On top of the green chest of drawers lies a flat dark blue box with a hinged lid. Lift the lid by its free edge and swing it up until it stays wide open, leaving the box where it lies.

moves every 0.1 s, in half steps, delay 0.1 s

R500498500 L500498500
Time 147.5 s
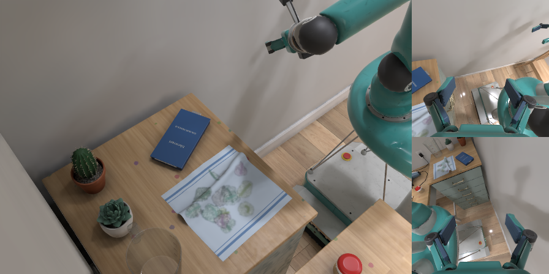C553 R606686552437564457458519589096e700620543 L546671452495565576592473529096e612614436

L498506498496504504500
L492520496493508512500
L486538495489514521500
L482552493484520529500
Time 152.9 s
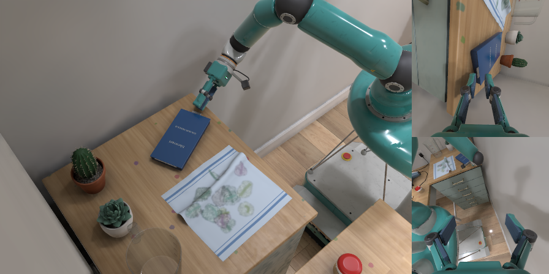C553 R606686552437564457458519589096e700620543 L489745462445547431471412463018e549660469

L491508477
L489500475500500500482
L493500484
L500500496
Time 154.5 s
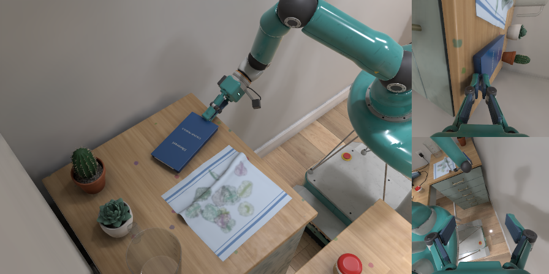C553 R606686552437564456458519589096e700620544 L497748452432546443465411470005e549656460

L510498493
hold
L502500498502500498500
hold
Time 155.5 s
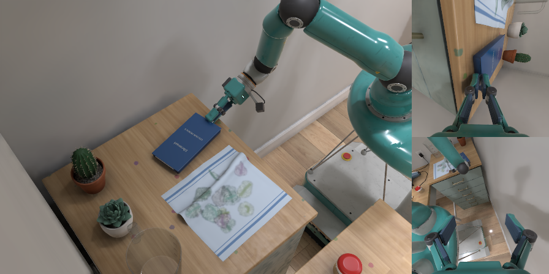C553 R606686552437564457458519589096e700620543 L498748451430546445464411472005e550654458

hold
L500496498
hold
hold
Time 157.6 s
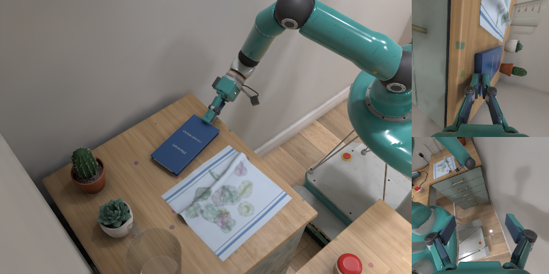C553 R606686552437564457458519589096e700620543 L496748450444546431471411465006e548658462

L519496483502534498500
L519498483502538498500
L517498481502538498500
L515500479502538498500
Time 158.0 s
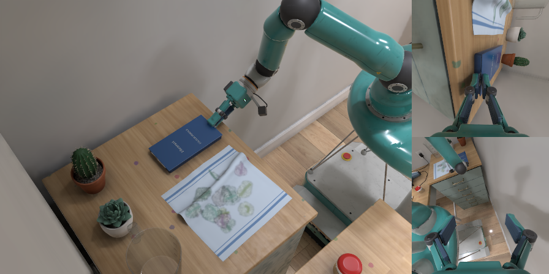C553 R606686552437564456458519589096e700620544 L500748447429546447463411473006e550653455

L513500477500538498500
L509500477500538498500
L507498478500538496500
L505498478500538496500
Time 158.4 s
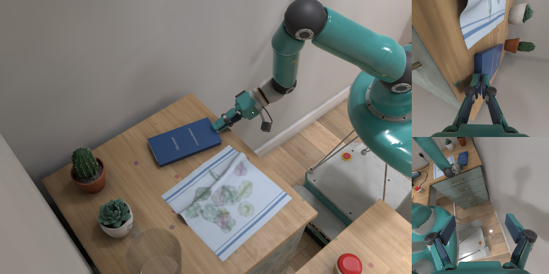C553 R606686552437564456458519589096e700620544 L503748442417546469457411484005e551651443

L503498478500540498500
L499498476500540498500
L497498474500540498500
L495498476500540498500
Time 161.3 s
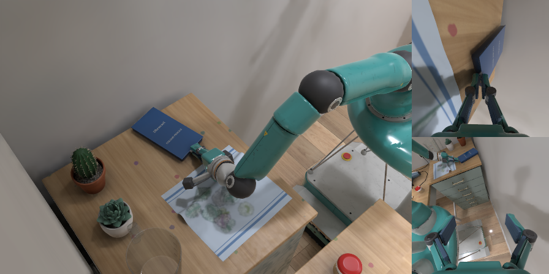C553 R606686552437564457458519589096e700620543 L487748421452546575475411539004e556668403

hold
hold
hold
L500500498
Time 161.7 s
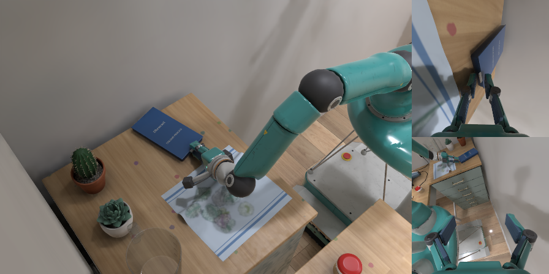C553 R606686552437564457458519589096e700620543 L487748421452547574475412539018e556667404

L505500490
L515500475
L520488469
L516468473
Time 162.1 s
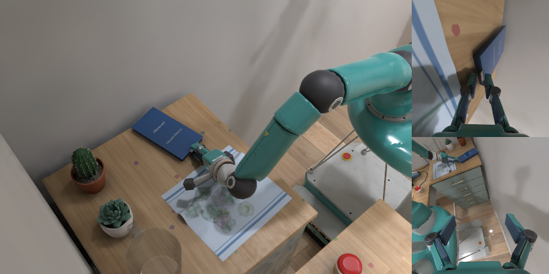C553 R606686552437564457458519589096e700620543 L489748419452547574474412540017e557667403

L509462485
L504476494
L502488498
hold
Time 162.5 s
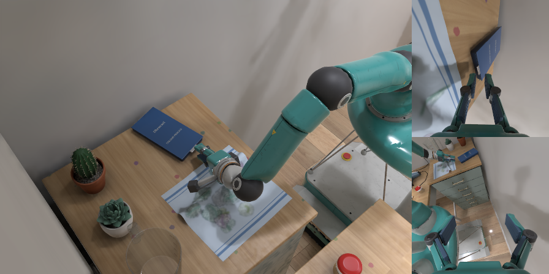C553 R606686552437564457458519589096e700620543 L491742415452547574474412540018e560663402

hold
hold
L496502508500488500500
L495508514500474502500
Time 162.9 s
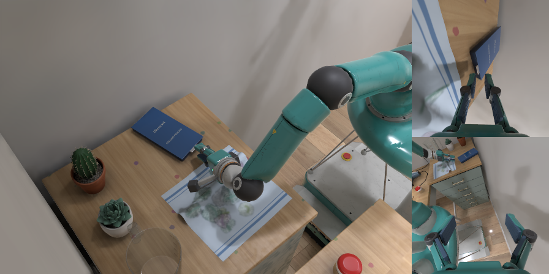C553 R606686552437564457458519589096e700620543 L491742415452547574474412539018e560663402

L497510516500466502500
L497510516500466500500
L497510516500466500500
L497510514500470500500
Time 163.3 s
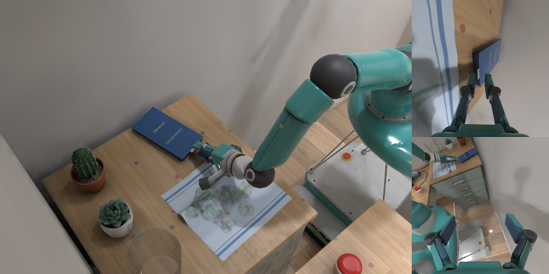C553 R606686552437564457458519589096e700620543 L490745419435547560466412532018e561658405

L493512512500482498500
L487512513
L481508513500498500500
L479502515500500500482
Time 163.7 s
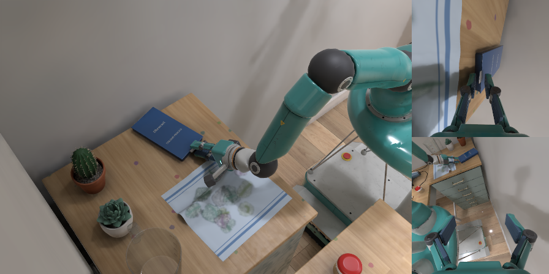C553 R606686552437564457458519589096e700620543 L488747422429547552462412528018e560656407

L487500511500500500500
L496500502
hold
L502498498
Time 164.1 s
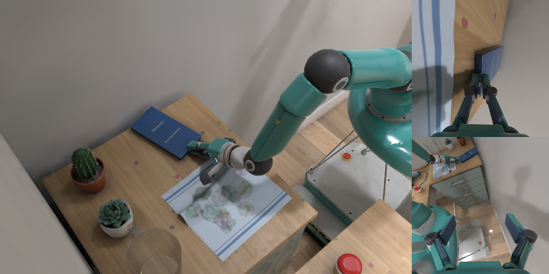C553 R606686552437564457458519589096e700620543 L485748424429547552462412528007e559657408

hold
hold
hold
hold
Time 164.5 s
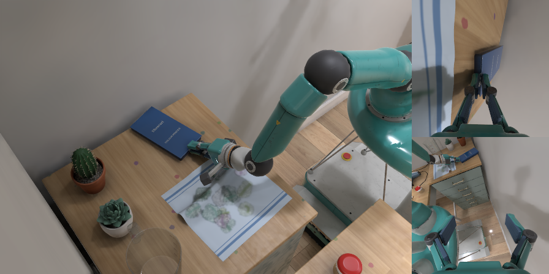C553 R606686552437564457458519589096e700620543 L486748423428546552463411527006e558658408

hold
L502498498
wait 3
L501500490498504498500
L503500482498512498500
L501500478500520498500
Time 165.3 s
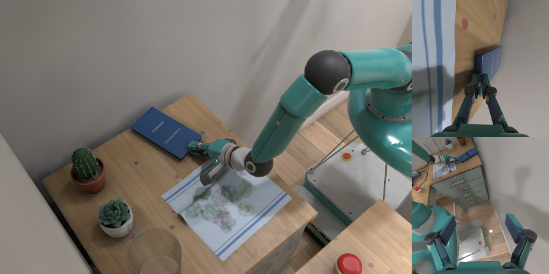C553 R606686552437564457458519589096e700620543 L486748423429546553463411528006e559658408

L495500482500524498500
L489500487498526498500
L487500491498528498500
L488498493498524498500
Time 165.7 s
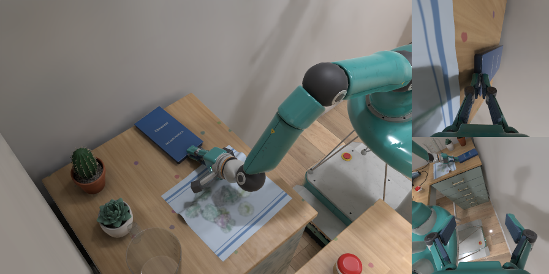C553 R606686552437564457458519589096e700620543 L484748418441546566469411534006e557666403

L492498492498518498500
L496500496498512500500
L498500498498506500500
hold
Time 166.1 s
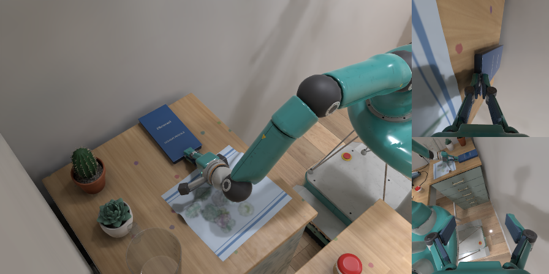C553 R606686552437564457458519589096e700620543 L483748417449546573473411537006e556671403

hold
hold
L483498515498504498500
L470498528498504498510
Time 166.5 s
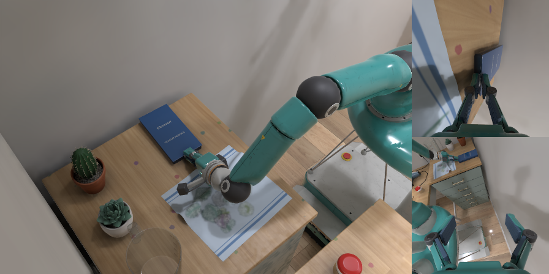C553 R606686552437564457458519589096e700620543 L482748417449546573474411538006e556671402

L475500525498502498508
hold
L500498500498500500500
L500498498498500500500
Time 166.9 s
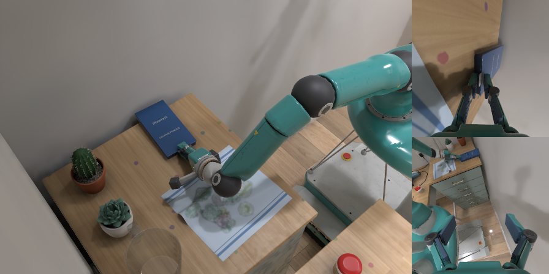C553 R606686552437564457458519589096e700620543 L478748421451547574474412539014e553673405

L500496498494494496500
L500494496490486493503
L502492496490484493500
L502492496490484493500
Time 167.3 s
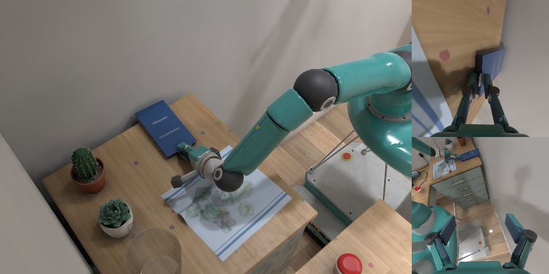C553 R606686552437564457458519589096e700620543 L478748421448552568469414541016e554669406

L496494504494486494500
L491496515498488498500
L489498519
L489498517
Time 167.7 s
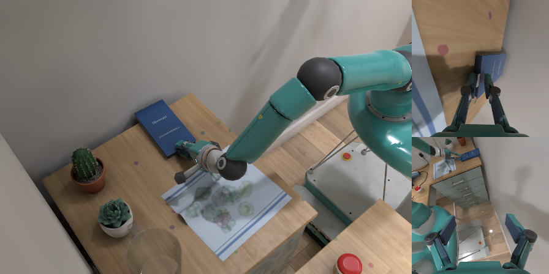C553 R606686552437564457458519589096e700620543 L477747423444556561462417541017e555663408

L493498510500500500500
hold
hold
R500498500 L491498513
L485498521
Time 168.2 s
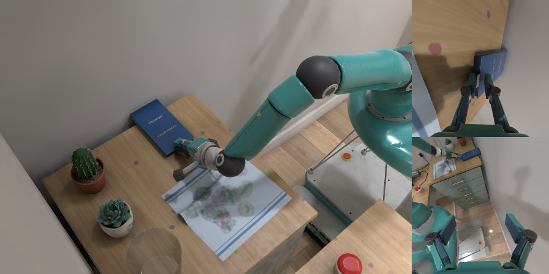C553 R606686552437564457458519589096e700620543 L476747424444556561462417541017e555663410

L485498521
L485500521
hold
hold
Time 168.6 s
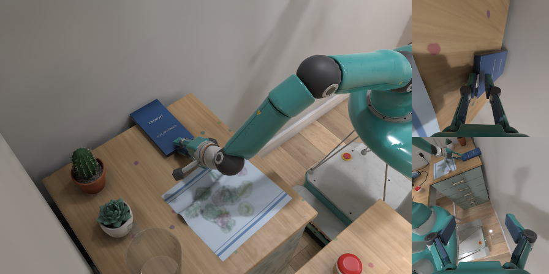C553 R607686551437564457458519589096e700620543 L476747424444557560461418542018e555663410

L481500525
L480498529502500504500
L480498531497500514500
L480496533489500525500
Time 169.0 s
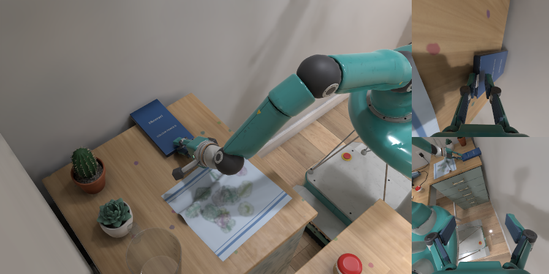C553 R607686551437564457458519589096e700620543 L476747424444558560461418543019e555662410

L482496533486500529500
L482496533484500531500
L482494535484502533500
L482492537486502531500
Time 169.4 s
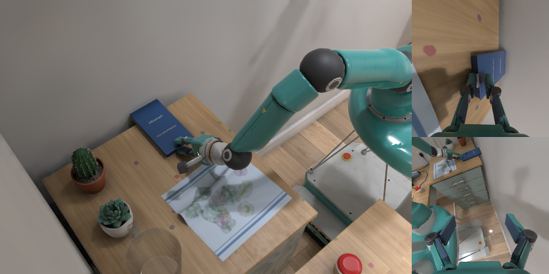C553 R607686551437564457458519589096e700620543 L477747425435555552474419553019e556659412

L480492535493502520500
L480494533501504512500
L478494531504504508510
hold
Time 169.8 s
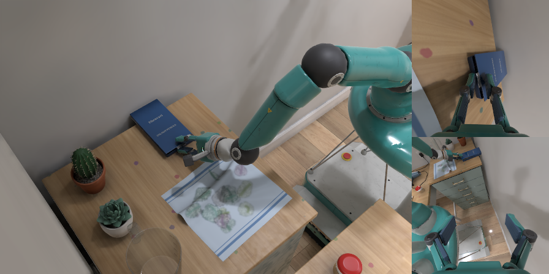C553 R607686551437564457458519589096e700620543 L477747425429553547483423561020e557657413

hold
L480500527506502506491
hold
hold
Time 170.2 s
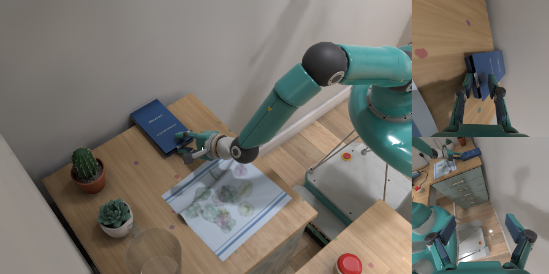C553 R607686551437564457458519589096e700620543 L477745426429552547484422561032e557656413

hold
hold
L489496515514502497500
L496496500521504487500
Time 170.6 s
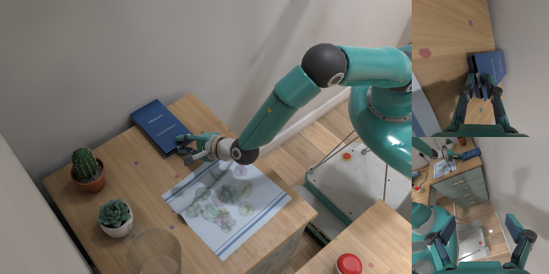C553 R607686551437564457458519589096e700620543 L477746425429552547483422561023e557657413

L498496496525508481500
L498488494525512479500
L496466498527514476500
L492444500525514477500
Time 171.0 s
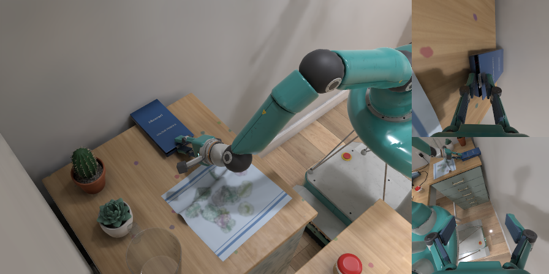C553 R606686552437564457458519589096e700620544 L477745424439554558475417550020e556660410

L490432509519514485500
L487430517514512493492
L481432523510512497500
L477442525506510498480
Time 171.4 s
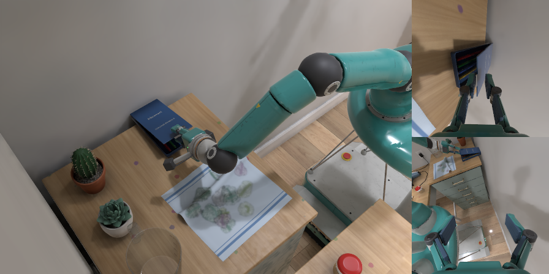C553 R606686552437564457458519589096e700620543 L475733426452551571469414541020e556661410

L485464519502506498500
L494482508
hold
hold
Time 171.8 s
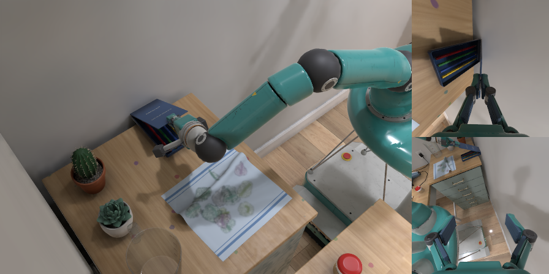C553 R606686552437564457458519589096e700620543 L472724430456550574469414540002e555660412

hold
L508498500500492502500
L516498499500482502500
L526496499500472500500
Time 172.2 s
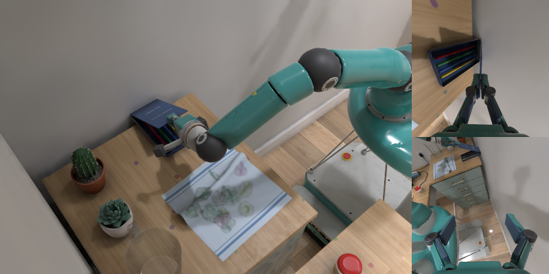C553 R606686552437564457458519589096e700620543 L472724430454550574469413539002e556659412

L534496498500466500500
L534496500500464500500
L530496504500466498500
L523498513502466498500
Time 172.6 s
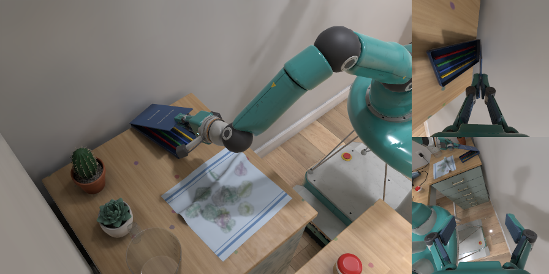C553 R606686552437564457458519589096e700620543 L478724430437549560461413531002e563646415

L517498519502464500500
L513498523500464500500
L511498523500464500500
L511498521500464500500
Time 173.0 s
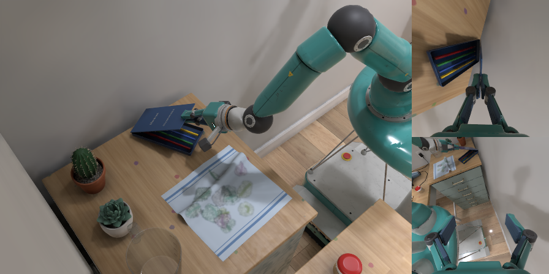C553 R606686552437564457458519589096e700620543 L482724433424550542454413519002e569638420

L511498519502464500500
L511498517502464500500
L511496515500464500500
L511496513500464500500
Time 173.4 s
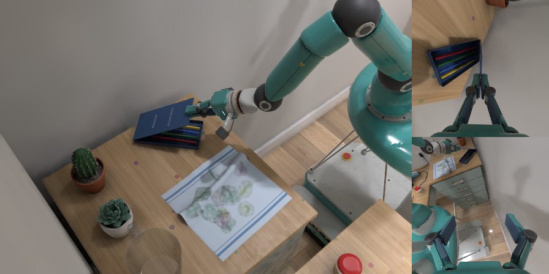C553 R606686552437564457458519589096e700620543 L485724438415549520451413505002e571633426

L509498514500464500500
L507498514500464500500
L505498514500462500500
L505498514502462500500
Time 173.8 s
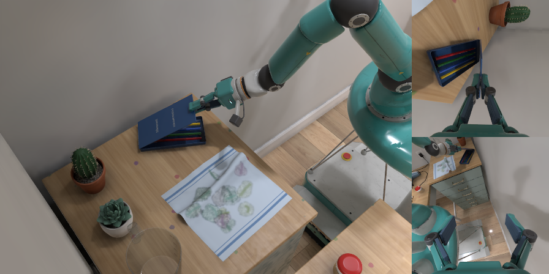C553 R606686552437564457458519589096e700620543 L487724441413550497451413493002e570632432

L503498514502462500500
L501498512500464500500
L501498512500464500500
L499498512500462500500
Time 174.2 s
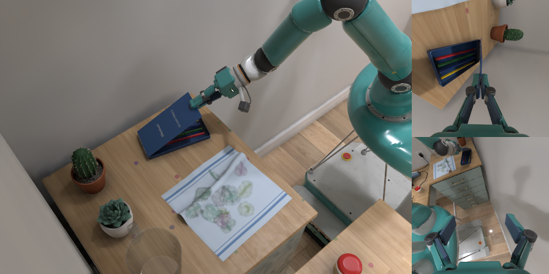C553 R606686552437564457458519589096e700620543 L487724445418550473455413479002e567634439

L499498512500462500500
L497498510502464500500
L494500508502464500500
L492500506500464500500
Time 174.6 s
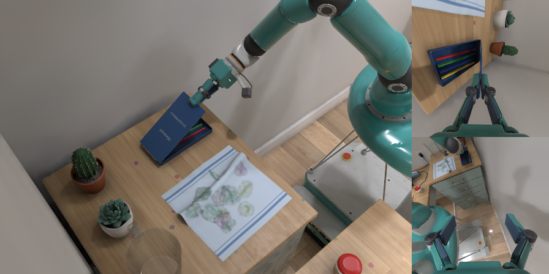C553 R606686552437564457458519589096e700620543 L487724447428550451462413468002e562637447

L492498506500464500500
L492498506500464500500
L492498506500464500500
L492498504500472500500
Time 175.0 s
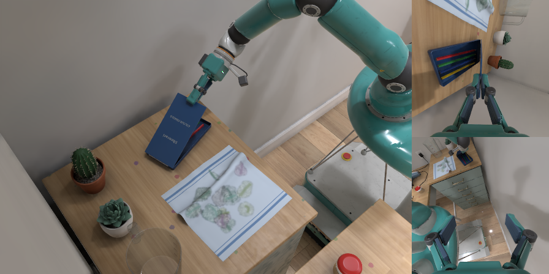C553 R606686552437564457458519589096e700620543 L485724449444550434472414458002e557644455

L494498500500480500500
L498498498500490500500
hold
hold
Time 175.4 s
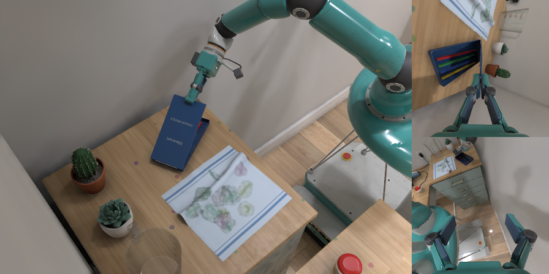C553 R606686552437564457458519589096e700620543 L484724450455550426479413455002e554649459

L500492498500498500510
L500482494500500500511
L493466484
L488450473500500500519
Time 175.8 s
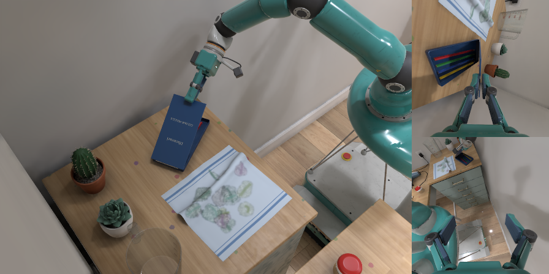C553 R606686552437564457458519589096e700620543 L483722449455550426479413454011e554648459

L481436455498498500500
L475430441496498500505
L470430432494498502500
L468436426492498502500
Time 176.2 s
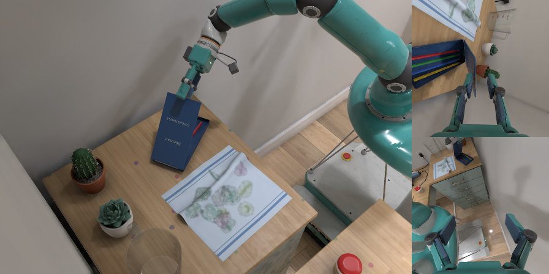C553 R606686552437564457458519589096e700620543 L478707437456548424480412456030e558642451

L465448422490496503500
L463460420490496503500
L461474416490496503500
L461482414490496503500
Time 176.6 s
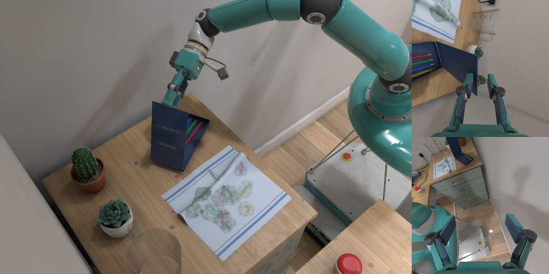C553 R606686552437564457458519589096e700620543 L471699422458543420482410461030e557643447

L465492422492498502500
L468500430492498502500
L470508436494498502500
L472514439494500502500
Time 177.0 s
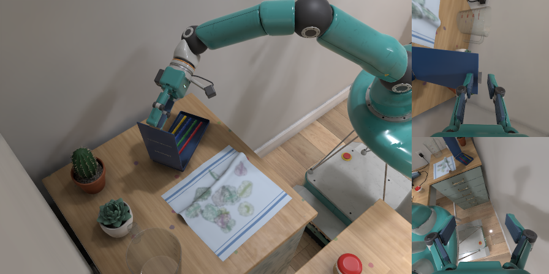C553 R606686552437564457458519589096e700620543 L463698405459537417484407466030e553648442

L479514451494502502500
L486510467
L493502482498500502500
hold
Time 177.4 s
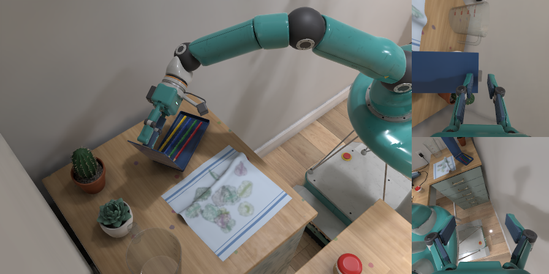C553 R606686552437564457458519589096e700620543 L459701396459535416485406469030e550654439

hold
hold
L513492513500500500510
L526484527500500500525
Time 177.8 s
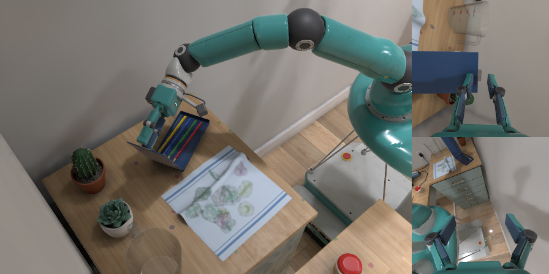C553 R606686552437564457458519589096e700620543 L459701396459534416486406469030e550654439

L539474544
L549468553500500500536
L552466559
L549468555
